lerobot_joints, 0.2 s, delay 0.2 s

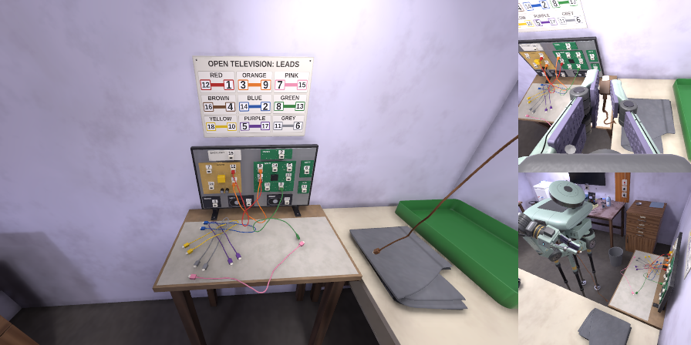R joints 102 107 -24 61 116 -102 -12, 480 -425 564, 86 19 -47, 14 -98 -15, 13. Torso joints 607. Base. Head -3 27. Camera 247 -5 566, 89 -5 -45, -5 -100 0
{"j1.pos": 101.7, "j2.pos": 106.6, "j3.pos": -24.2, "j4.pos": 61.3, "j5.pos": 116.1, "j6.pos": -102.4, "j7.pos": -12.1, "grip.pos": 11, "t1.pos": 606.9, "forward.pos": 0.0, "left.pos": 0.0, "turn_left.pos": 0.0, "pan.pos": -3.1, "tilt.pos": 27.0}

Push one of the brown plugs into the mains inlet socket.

{"j1.pos": 101.5, "j2.pos": 107.5, "j3.pos": -24.1, "j4.pos": 58.4, "j5.pos": 115.7, "j6.pos": -103.5, "j7.pos": -13.9, "grip.pos": 0, "t1.pos": 606.9, "forward.pos": 0.0, "left.pos": 0.0, "turn_left.pos": 0.0, "pan.pos": -3.1, "tilt.pos": 27.0}
